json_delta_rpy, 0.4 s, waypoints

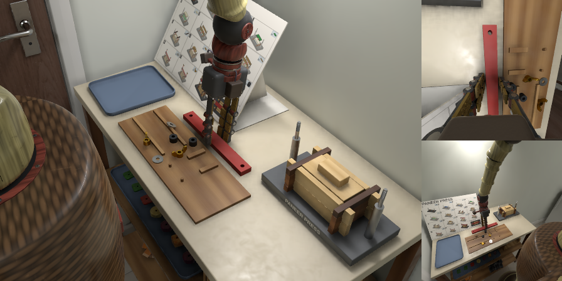R 501 242 30, -14 -3 -99, -98 -16 14, 36. Camera 140 -510 732, 32 69 -66, 91 -42 0

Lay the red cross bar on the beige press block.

{"arm": {"position": {"x": -0.8, "y": 0.0, "z": -5.5}, "rotation": {"roll": 0.0, "pitch": -0.1, "yaw": 0.0}}}
